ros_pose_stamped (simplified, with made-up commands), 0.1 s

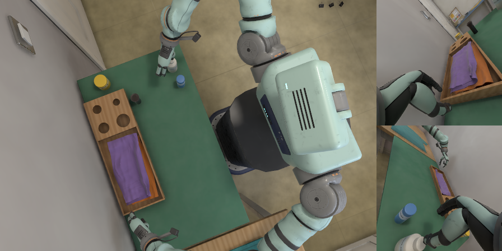R 339 -339 134, 1 0 -100, 76 64 0, 54, tips 12 6 105, 17 73 105, 4 73 105. L 637 130 73, 14 -23 -96, -50 83 -27, 18, tips 13 -18 105, 13 -61 105, 5 -37 62. Base. Camera 386 -3 1165, -4 -10 -99, -93 36 0
right_pose: {position: {x: 0.3388, y: -0.3388, z: 0.1338}, orientation: {x: 0.422, y: 0.907, z: 0.000, w: 0.004}}
right_gripper: {position: 0.0543}
right_thumb: {thumb_x: 0.0125, thumb_y: 0.0063, thumb_z: 0.1045}
right_index: {index_x: 0.0174, index_y: 0.0729, index_z: 0.1052}
right_middle: {middle_x: 0.0039, middle_y: 0.0735, middle_z: 0.1051}
left_pose: {position: {x: 0.6367, y: 0.1298, z: 0.0729}, orientation: {x: -0.265, y: 0.955, z: -0.132, w: 0.036}}
left_gripper: {position: 0.0183}
left_thumb: {thumb_x: 0.0128, thumb_y: -0.0180, thumb_z: 0.1046}
left_index: {index_x: 0.0132, index_y: -0.0608, index_z: 0.1053}
left_middle: {middle_x: 0.0052, middle_y: -0.0370, middle_z: 0.0619}
base: {forward: 0.0000, left: 0.0000, turn_left: 0.000}

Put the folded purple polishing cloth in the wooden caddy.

right_pose: {position: {x: 0.3163, y: -0.3579, z: 0.1333}, orientation: {x: 0.392, y: 0.920, z: 0.001, w: -0.001}}
right_gripper: {position: 0.0546}
right_thumb: {thumb_x: 0.0125, thumb_y: 0.0062, thumb_z: 0.1045}
right_index: {index_x: 0.0174, index_y: 0.0736, index_z: 0.1052}
right_middle: {middle_x: 0.0039, middle_y: 0.0728, middle_z: 0.1051}
left_pose: {position: {x: 0.6382, y: 0.1308, z: 0.0718}, orientation: {x: -0.254, y: 0.957, z: -0.133, w: 0.037}}
left_gripper: {position: 0.0185}
left_thumb: {thumb_x: 0.0129, thumb_y: -0.0176, thumb_z: 0.1046}
left_index: {index_x: 0.0131, index_y: -0.0609, index_z: 0.1052}
left_middle: {middle_x: 0.0052, middle_y: -0.0369, middle_z: 0.0616}
base: {forward: -0.0001, left: -0.0001, turn_left: 0.000}
